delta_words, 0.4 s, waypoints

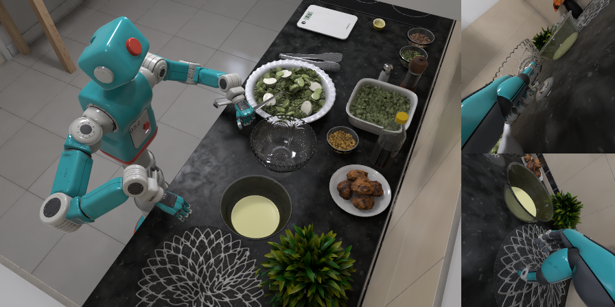R -178 900 454, 0 100 0, 97 0 -23, 41, tips 10 6 82, 14 56 82, 3 56 82, -8 56 81, -18 58 72. L 11 974 786, 19 88 -44, -42 48 77, 0, tips 42 -64 52, 16 -31 37, 3 -30 36, -8 -28 31, -20 -28 31. Camera 1936, -4 82 58, 100 4 0

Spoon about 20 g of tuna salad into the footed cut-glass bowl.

R right 0 open 1t500500500i500499500r500500500 L left 10 up 15 away 8 tipaway 3 cw 3 tipright 4t501500500i500497499m500497499r500499499l500498499
